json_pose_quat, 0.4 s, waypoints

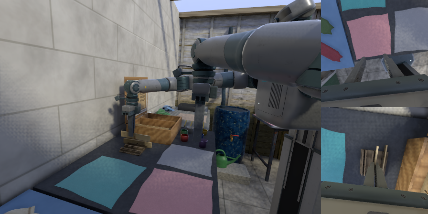R 771 -116 87, 1 0 -100, -30 -95 -1, 4. L 481 222 228, 0 0 -100, -27 -96 0, 59. Base. Camera 597 725 409, 2 -98 -19, -100 -3 4
{"right": {"position": [0.771, -0.116, 0.087], "rotation": [0.003, -0.988, 0.153, -0.004], "gripper": 0.004}, "left": {"position": [0.481, 0.222, 0.228], "rotation": [0.002, 0.991, -0.137, -0.002], "gripper": 0.059}, "base": [0.000, 0.000, 0.000]}

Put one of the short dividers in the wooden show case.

{"right": {"position": [0.744, -0.145, 0.143], "rotation": [0.003, -0.958, 0.287, 0.001], "gripper": 0.000}, "left": {"position": [0.481, 0.221, 0.229], "rotation": [0.001, 0.991, -0.137, -0.002]}}
